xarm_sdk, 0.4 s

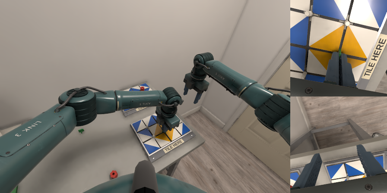R 601 -244 120, 0 1 -100, -87 -49 -1, 66. L 451 -95 48, 0 0 -100, -88 -48 0, 3. Base. Head 0 42. Camera 113 0 570, 74 0 -67, 0 -100 0
right.set_servo_cartesian([601.2, -243.7, 120.1, -179.6, 0.2, -60.9])
right.set_gripper_position(510)
left.set_servo_cartesian([451.1, -95.0, 48.0, -180.0, 0.1, -61.1])
left.set_gripper_position(19)
base.move(0.0, 0.0, 0.0)
head.move(-0.1, 42.4)

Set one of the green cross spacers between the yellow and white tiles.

right.set_servo_cartesian([601.2, -243.4, 120.1, -179.6, 0.2, -60.9])
left.set_servo_cartesian([450.9, -95.0, 42.1, -180.0, 0.1, -61.1])
left.set_gripper_position(0)
base.move(0.0, 0.1, 0.0)
head.move(-0.2, 42.4)
